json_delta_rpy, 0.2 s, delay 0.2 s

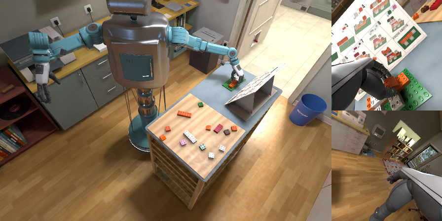R 476 -318 442, 0 0 -100, 100 0 0, 96, tips 15 -12 123, 21 106 124, 4 106 125. L -68 696 51, 0 0 -100, -69 -72 0, 28, tips 15 -25 125, 24 -68 125, 6 -67 125. Base. Camera 1047 257 1099, -60 -5 -80, -8 100 -1

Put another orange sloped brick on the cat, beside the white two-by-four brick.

{"left": {"position": {"x": -1.9, "y": 0.3, "z": -0.8}, "rotation": {"roll": 0.0, "pitch": 0.0, "yaw": -1.5}, "grip": 0.13}}
